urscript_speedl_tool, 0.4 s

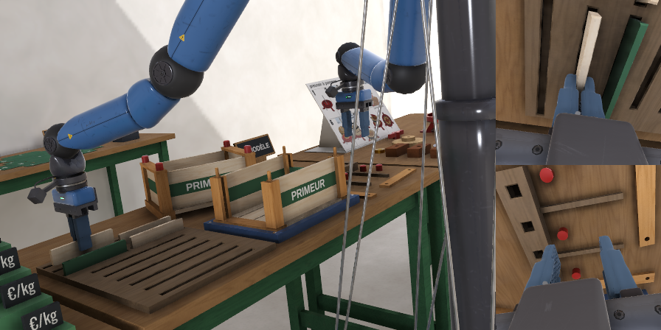R 288 259 1624, 0 100 0, 74 0 -67, 46. L -401 347 1142, 0 100 0, 73 0 -68, 7. Base. Camera 383, -2 19 98, 99 13 0

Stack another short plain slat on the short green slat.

speedl(in_tool([0.000, 0.000, 0.000, 0.00, 0.00, 0.00]), a=5) # right
rq_move(130) # right
speedl(in_tool([0.014, 0.004, -0.216, 0.01, 0.00, -0.02]), a=5) # left
rq_move(255) # left
set_base([0.000, 0.000, 0.000])
